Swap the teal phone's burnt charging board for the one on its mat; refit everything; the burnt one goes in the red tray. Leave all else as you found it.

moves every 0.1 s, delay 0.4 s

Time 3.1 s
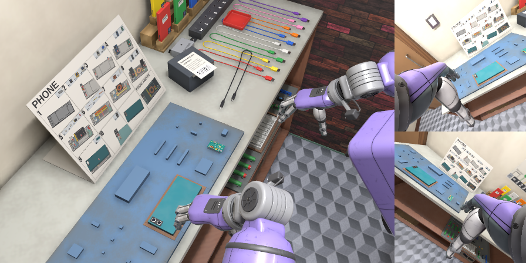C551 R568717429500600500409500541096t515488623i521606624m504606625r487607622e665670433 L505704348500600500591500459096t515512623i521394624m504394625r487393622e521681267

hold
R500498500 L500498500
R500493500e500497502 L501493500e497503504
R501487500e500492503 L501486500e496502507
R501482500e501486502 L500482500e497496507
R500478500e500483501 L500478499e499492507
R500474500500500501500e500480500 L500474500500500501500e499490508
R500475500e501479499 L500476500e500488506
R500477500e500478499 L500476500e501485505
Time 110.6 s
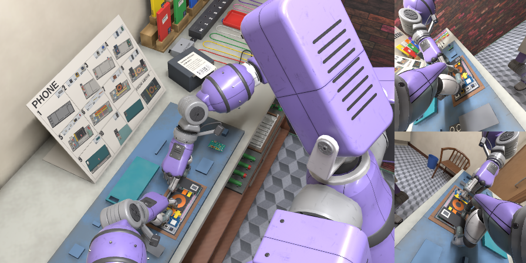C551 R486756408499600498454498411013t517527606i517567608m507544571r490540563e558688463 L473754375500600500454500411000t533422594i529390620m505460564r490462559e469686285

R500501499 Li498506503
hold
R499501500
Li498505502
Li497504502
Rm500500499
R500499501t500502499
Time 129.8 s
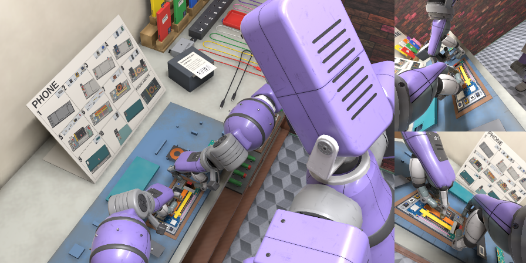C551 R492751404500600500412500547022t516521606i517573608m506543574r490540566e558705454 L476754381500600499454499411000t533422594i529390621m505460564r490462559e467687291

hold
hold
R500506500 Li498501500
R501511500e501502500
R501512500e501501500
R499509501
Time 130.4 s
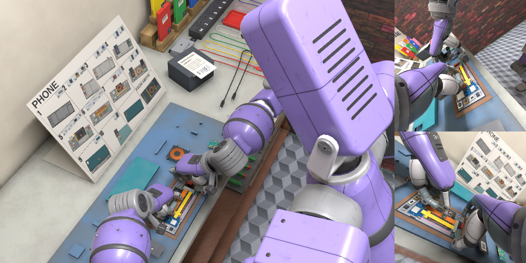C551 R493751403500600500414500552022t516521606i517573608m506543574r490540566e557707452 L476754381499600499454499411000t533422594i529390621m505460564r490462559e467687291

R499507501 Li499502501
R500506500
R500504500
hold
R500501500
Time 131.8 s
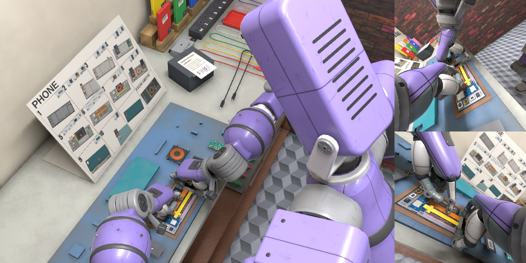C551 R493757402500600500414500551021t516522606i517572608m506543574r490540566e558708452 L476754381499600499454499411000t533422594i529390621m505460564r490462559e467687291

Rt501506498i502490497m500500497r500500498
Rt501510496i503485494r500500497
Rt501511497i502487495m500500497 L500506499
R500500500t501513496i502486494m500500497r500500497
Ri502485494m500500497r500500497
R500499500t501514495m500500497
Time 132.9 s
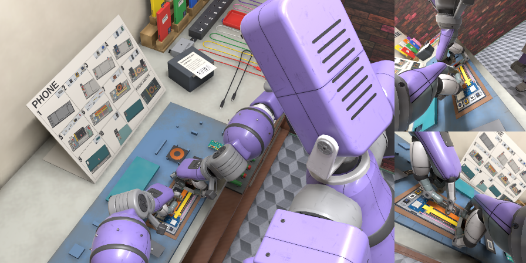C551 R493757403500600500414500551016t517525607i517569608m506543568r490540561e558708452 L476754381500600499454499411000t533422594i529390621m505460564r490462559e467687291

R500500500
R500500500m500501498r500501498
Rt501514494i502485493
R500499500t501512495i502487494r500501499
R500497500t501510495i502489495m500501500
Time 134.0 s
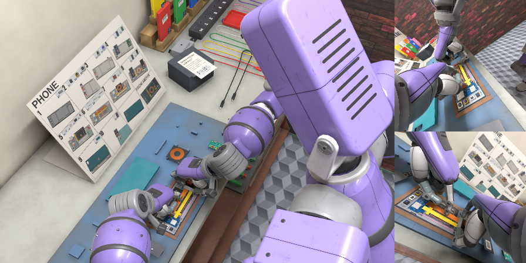C551 R493755402500600500414500551017t517524607i517569608m506545563r490543556e558708452 L476754381500600499454499411000t533422594i529390621m505460564r490462559e467687291

Li499500500
Rt500506498
Ri501493497 Li499500500
R500500500
R501499502 L500505500
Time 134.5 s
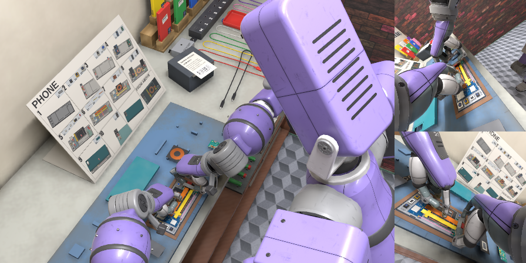C551 R493752403500600500414500551018t517524607i517569608m506545563r490543556e557707453 L476754381500600499454499411000t533422594i529390622m505460564r490462559e467687290

R504498509 L500500500
R507498517499499500500 L500495500i499501500
R511505524499498499500 L500495501
R513513526e528488516 Li500501500
R510513519499499500500e521491511 Li501500500
R505509511
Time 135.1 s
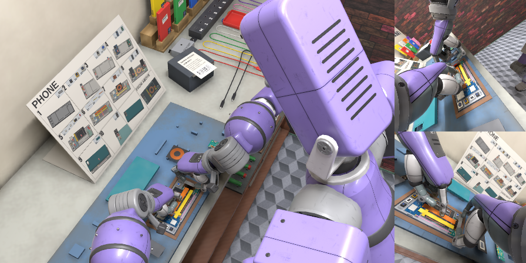C551 R493752404500600500414500551018t517524607i517569608m506545563r490543556e558706454 L476753381499600499454498411000t533422594i528389622m505460564r490462559e467687291

R502507503
R500506500
R500505500
R500504500
R500503500
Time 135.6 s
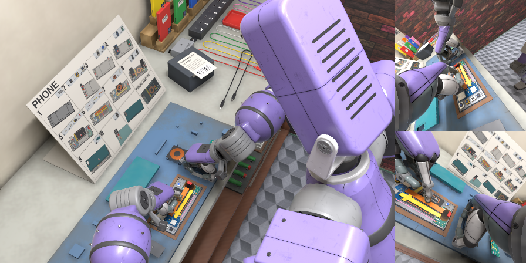C551 R498757415501600499413501549018t517524607i517569608m506545563r490543556e570702460 L476752381498600497454496411000t533422594i529390622m505460564r490462559e467686291

R500502500
hold
hold
Rt500503499i500497499 L500502500
R500501500t500501500i500500501 L500503500
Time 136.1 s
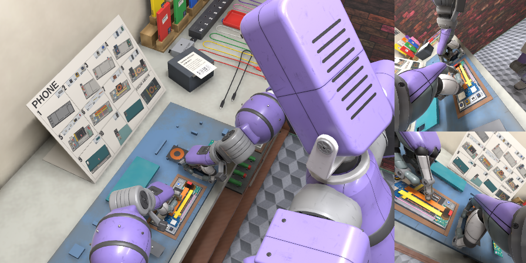C551 R498758415500600499413501549018t517524607i517569608m506545563r490543556e570703460 L476752381498600497454496411000t533422594i529390622m505460564r490462559e467686291

Rt500499500i500501500 L500504500
Rt500498500i500502500 L500505500
R500499500t500497500i500503500 L500506500
R500497500t500496500i500503500 L500507499
R499494501t499494500i499507500m500499504r500498504 L500507499
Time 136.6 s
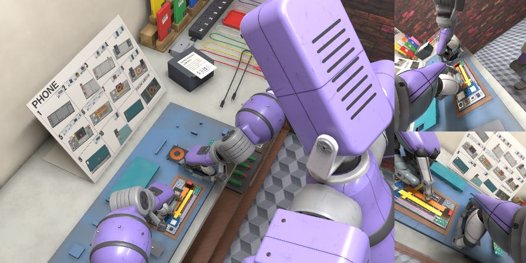C551 R498759415500600499413501549018t517524607i517569608m506545563r490543556e570703460 L476753381498600497454496411000t533422594i529390622m505460564r490462559e467686291

R499492500m500498507r500499505
R497490497m500498507r500499505
R494489492500499500500m500499507r500499506 Li499500500
R490490488501498500500m500500505
R487491486r500499504
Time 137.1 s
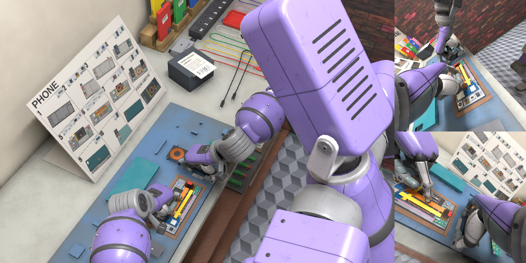C551 R498757415500600499413501549026t516518607i517575608m506545565r490542558e570702460 L475754381499600499454499411000t533422594i529390621m505460564r490462559e467687291

R489496489501499500500
R494500494
R498501497 Li499501500
hold
hold
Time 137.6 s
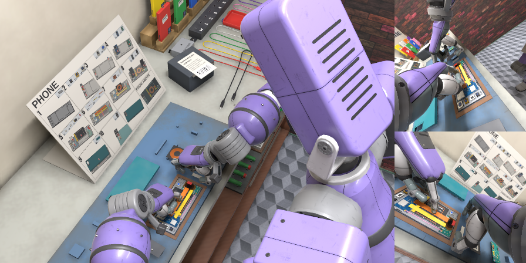C551 R494751409500600500412501548029t516516607i516577608m506543574r490540565e564703458 L475754381499600499454499411000t533422594i529390621m505460564r490462559e467687290

hold
Li499502501
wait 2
R499506501t501506499i501494500
R499511501t501511499i501489500e501500500
R499511501t501512500i501488500 Li499502501
R499508501t500501499i500499499
R500507500t500495500i500499500
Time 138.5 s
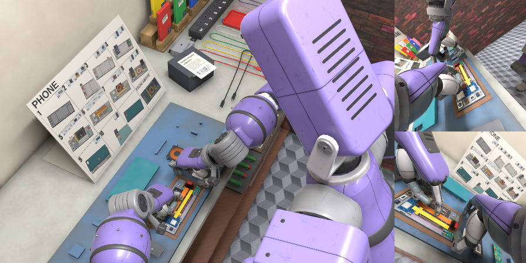C551 R493752408500600500412500547029t516516607i516577608m506543574r490540566e561704456 L476754381499600499454499411000t533422594i529390621m505460564r490462559e467687291

R500506500t500499500i500498500 Li499502502
hold
R500502501
Rt501504500 Li499503501
Rt500502499i500498499 Li499504501
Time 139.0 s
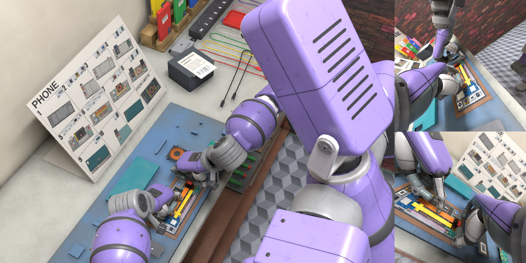C551 R493756408500600500412500547015t517526606i517568607m506543574r490540566e562705456 L476754381499600499454499411000t533422594i529390621m505460564r490462559e467687291

Rt501504499i501495499m500500498r500500498
Rt500502499i501496499m500500497r500500497 Li499502500
Rt500503499i500496499m500500497 Li499501500
R499500500t500503499i500496499m500500497r500500497
Rt500500501i500499501m500500503r500500503
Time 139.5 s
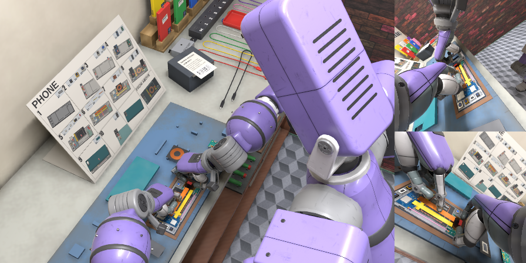C551 R493758408500600500412500547012t517527606i518565607m506543574r490540566e562705456 L476754381500600499454499411000t533422594i529390622m505460564r490462559e468687291

Rt500503501i499502501
Rt500504501
Ri500502501
Rt500504500
Rt500503500
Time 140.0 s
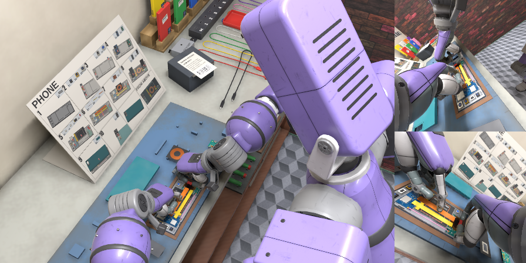C551 R493758408500600500412500547005t517531605i518560607m507543570r490540562e562705456 L476754381500600499454499411000t533422594i529390621m505460564r490462559e468687291

Rt500500499i500498499
Rt500501498i500496498m500500498r500500498
Rm500500497r500500497
Rt501502499m500500497 Li499502501
Rt501503499i501497499m500500497r500500497
Rt501504499m500500497r500500497
Rt501505498i501496499m500500497
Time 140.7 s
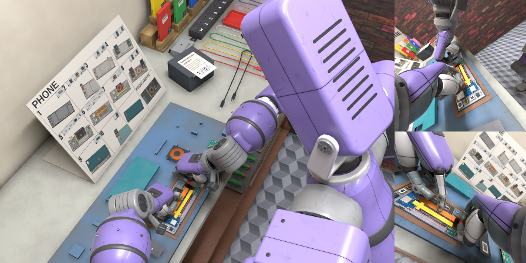C551 R493758408500600500412500547002t517535605i518560607m507543573r490540565e562705456 L476754381500600499454499411000t533422594i529390621m505460564r490462559e468687291

R500500500i500495498m500500497r500501497
R500499500t501506498m500500497
Rt501507497i501493497m500500497r500501498
R499499501r500501498
R500499501m500501498r500501498
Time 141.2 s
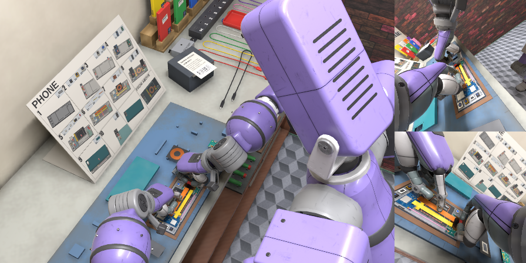C551 R493758408500600500412500547002t518535606i519560607m507543568r490541561e562705456 L476754381499600499454499411000t533422594i529390621m505460564r490462559e468687291

Rm500501498r500501498
R499499500
hold
hold
hold
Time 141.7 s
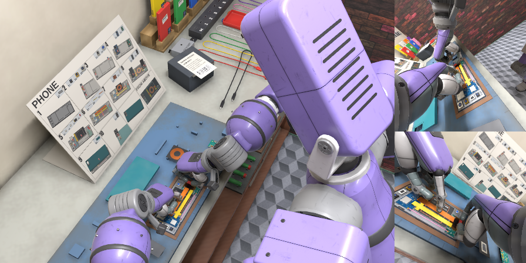C551 R493757408500600500412500547002t518535606i518560607m507544564r490542557e562705456 L476754381500600499454499411000t533422594i529390621m505460564r490462559e468687291

R500499500
R500497500
R500494501
R500492501
R500492500
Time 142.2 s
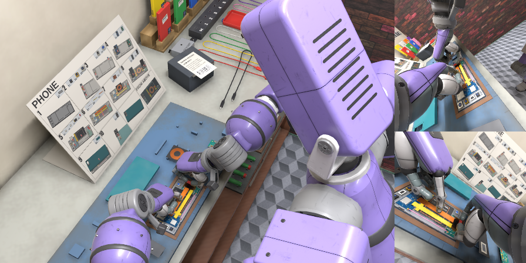C551 R493757408500600500412500547002t518535606i518560607m507544563r490543556e562705456 L476754381500600499454499411000t533422594i529390621m505460564r490462559e468687291

R500494500
R499497501
R499499501
hold
R500500500 Li499503501
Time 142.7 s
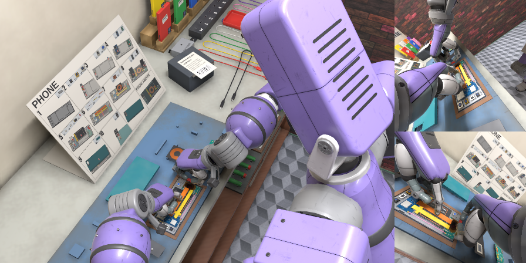C551 R493753408500600500412500547002t518535606i518560607m507544563r490543556e562704456 L476754381500600499454499411000t533422594i529390621m505460564r490462559e468687291

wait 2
R493498510499499500500 L500498500
R487497521498498500500 L500491498
R482504529498497500500e508487511 L501491492i500502501
R481512530498497501500e507490508 L502496485i501499500
R486513521499498501500 L502500485i501498499
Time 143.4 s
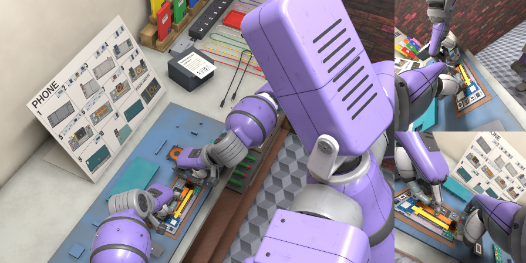C551 R493752408500600500412500547002t518535606i518560607m507544563r490543556e561704456 L476754381500600499454499411000t533422594i528390621m505460564r490462559e467687291

R493510511 L501502490i501498499
R498508504 L501504495
R499507502 L500503499
R500505500 L500502500
R500504499 L500501500
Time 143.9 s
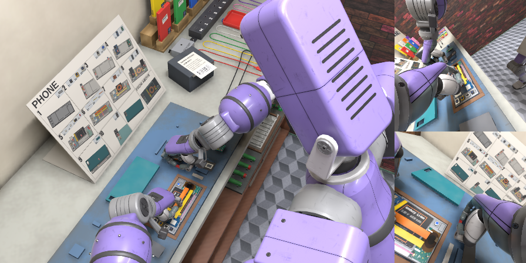C551 R484756421500600497410501543002t518535606i518560607m507544563r490543556e565699460 L476751376498600497454497411000t533422594i529391622m505460564r490462559e468685286

hold
R500502500
hold
hold
Rt500506497i501495497 L500502500
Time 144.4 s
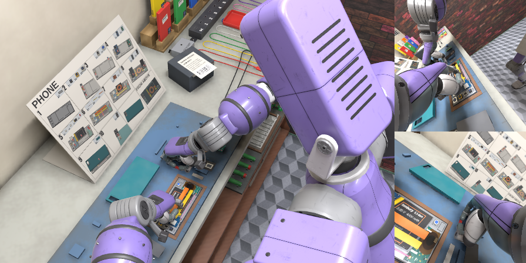C551 R484759422500600497410501543002t518535606i518560607m507544563r490543556e565700460 L476752375498600497454496411000t533422594i529391621m505460564r490462559e468685285

Rt500502499i500498499 L500503500
Rt500499500i500501500 L500505500
Rt500498500 L500506500
Rt500497500i500502500 L500506500
Rt500497500i500503500 L500507500
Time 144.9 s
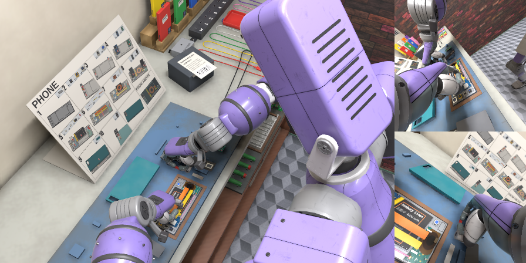C551 R484759422500600497410501543002t518535606i518560607m507544563r490543556e565700460 L476753375498600497454496411000t533422594i529391621m505460564r490462559e468685285

R500499500t500494500i499507500m500500502r500499501 Li499500500
R500497501t499489501i498514500m500499506r500499505
R500493501t499489502i498511500m500500506r500497506
R500490499499500499500t499493501i499506500m500500506r500498506
R503486493499500497500m500500505r500499505
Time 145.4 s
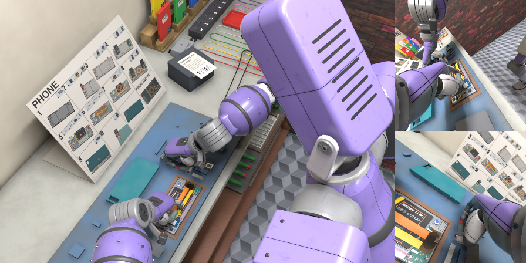C551 R484759422500600497410501543006t518532606i518562607m507544563r490543556e565700460 L476754375499600499454498411000t533422594i529390621m505460564r490462559e469686285

R506484485498502495500t500499499m500500504
R511487474496504492500m500500503
R514491466496504489500r500500501e477502490
R514496466496504489500 Li498499501
R512501472496504490500r500500501
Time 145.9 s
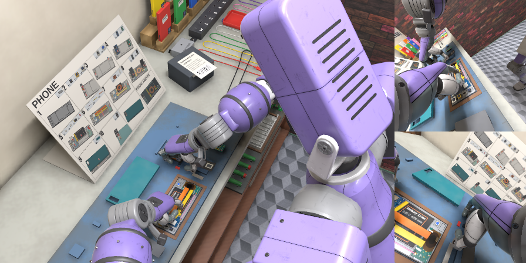C551 R485755420502600496410503543023t517521607i516574607m507544571r490540563e564699460 L476754375500600499454499411000t533422594i529391621m505460564r490462559e469686285

R509503480497503492500 Li498499500
R505502488498502495500 Li499498499
R502501494 L500506500i499499500
Li499499499
Li499500500
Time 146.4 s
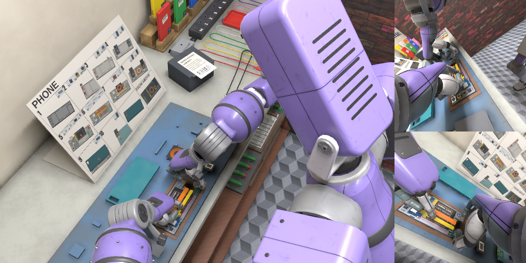C551 R493751403520597488416523549023t517520606i517574607m507544574r490540566e554701455 L476754375500600499454499411000t533422594i529390622m505460564r490462559e469686285

Li499502500
Li499500500
hold
Li499501500
hold
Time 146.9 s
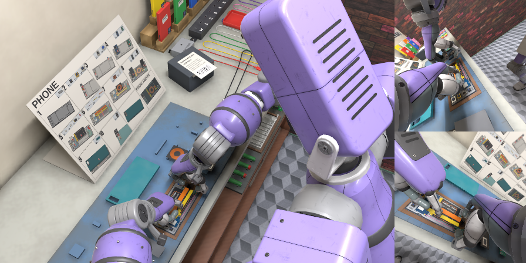C551 R494751400522597486418526550023t517520606i517574607m507544574r490540566e552703453 L476754375500600499454499411000t533422594i529389621m505460564r490462559e469686285

R500501501
R499505501 Li499502501
R499509501
R500509501
R500508500
R500506500 Li499502501
R500505500 Li499503501
R500504501
hold
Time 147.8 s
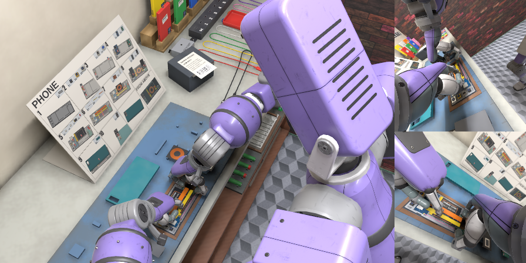C551 R494754401522597486418526550023t517520606i517574607m507544574r490540566e553704453 L476754375500600499454499411000t533422594i529389621m505460564r490462559e469686285

R501503500i500500501 Li499503502
R503503499
R504502499
R504501499i500500501
Li499502501
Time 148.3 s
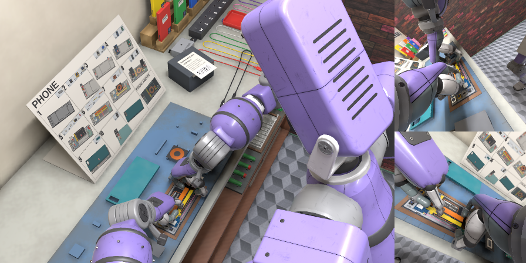C551 R493756401522597486417525550023t517520606i517573607m507544574r490540566e553704452 L476754375500600499454499411000t533422594i529390621m505460564r490462559e469686285

R502500500i500498500
R502500500
R501499500i500498500 Li499501500
hold
R500499500
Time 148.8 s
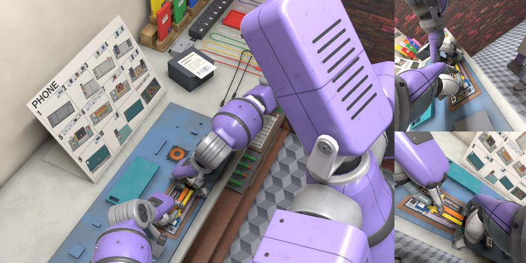C551 R494755400521597487417525550024t517520606i516575608m507544574r490540566e554705452 L476754375500600499454499411000t533422594i529390622m505460564r490462559e469686285

R500499500 Li499503501
R500499500i500499499
R499499501
R497499501
R496500502
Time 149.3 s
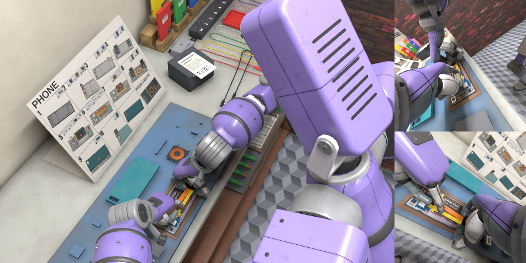C551 R495755400522597486418526550023t517520606i516573608m507544574r490540566e554705452 L476754375500600499454499411000t533422594i529389621m505460564r490462559e469686285

R496500502 Li499503501
R497499502i500501500
Li499504501
hold
hold
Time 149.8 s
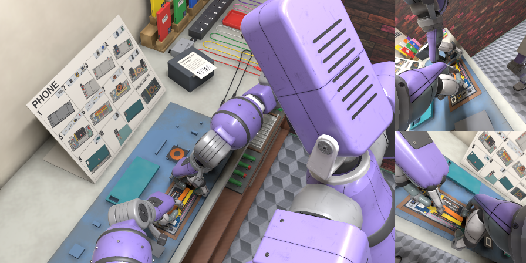C551 R494754400522597486418526550023t517520606i517573607m507544574r490540566e553704452 L476754375500600499454499411000t533422594i529390621m505460564r490462559e469686285

R499500501503500504500t500503500i500497500e500498502 L500504499
R497500502505500508500t500505500i501492500 L500502499i499505502
R496499504507500512500 L500500500i499505502
R497499504508500514500 L500498500
R498500503506500511500t500502500i500496500 L499497499
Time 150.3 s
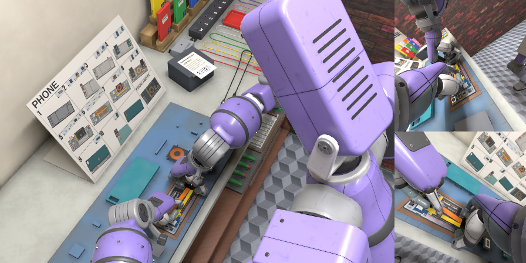C551 R493754401521597487417525550023t517520606i517574607m507544574r490540566e553704452 L476754375500600499454499411000t533422594i529390621m505460564r490462559e469686285

R498500502504500506500 L498496499
Rt500502500 L493494496i500500501
Rt501504500 L486492492i501497499e500492493
Rt500501500 L477493488i501496499e500491492
Rt500502499i500497499m500500499r500500499 L473496486
